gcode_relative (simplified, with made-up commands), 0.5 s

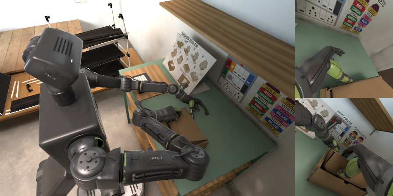R 451 -26 903, 51 -3 -86, 86 -3 51, 50, tips 15 13 124, 23 78 125, 6 78 125, -10 41 62, -21 40 57. L 632 -37 842, -8 -89 -44, -99 1 16, 90, tips 15 6 124, 24 -100 126, 6 -99 126, -10 -40 66, -21 -39 60. Base. Camera 131 -437 1611, 26 62 -74, 92 -40 -1

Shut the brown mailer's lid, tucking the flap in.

T1 G91 G1 X-3.4 Y-1.1 Z-13.5 A0.6 B14.8 C0.0 S54.4
T1 M100 (thumb) -0.3 -8.2 0.7
T1 M100 (index) -0.3 5.6 -0.1
T1 M100 (middle) 0.0 5.4 0.6
T2 G91 G1 X-0.3 Y0.1 Z0.2
